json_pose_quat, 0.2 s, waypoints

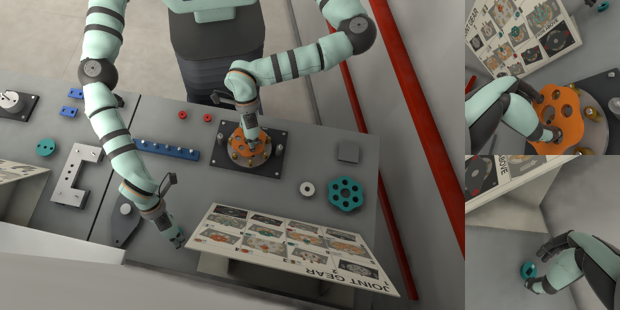R 706 -197 31, 0 0 -100, 94 34 0, 37, tips 12 14 104, 20 64 106, 5 64 105. L 484 43 69, 0 0 -100, -98 -19 0, 29, tips 11 -9 104, 12 -62 105, 5 -38 53. Base. Camera 851 -31 924, -36 2 -93, 14 99 -3
{"right": {"position": [0.706, -0.197, 0.031], "rotation": [0.002, -0.574, -0.819, 0.001], "gripper": 0.037, "thumb": [0.012, 0.014, 0.104], "index": [0.020, 0.064, 0.106], "middle": [0.005, 0.064, 0.105]}, "left": {"position": [0.484, 0.043, 0.069], "rotation": [0.000, -0.773, 0.635, -0.001], "gripper": 0.029, "thumb": [0.011, -0.009, 0.104], "index": [0.012, -0.062, 0.105], "middle": [0.005, -0.038, 0.053]}, "base": [0.000, 0.000, 0.000]}

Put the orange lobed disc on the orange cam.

{"right": {"position": [0.706, -0.196, 0.031], "thumb": [0.012, 0.015, 0.104]}, "left": {"position": [0.484, 0.043, 0.063], "gripper": 0.013, "thumb": [0.013, -0.028, 0.101], "index": [0.015, -0.043, 0.100], "middle": [0.005, -0.037, 0.053]}}
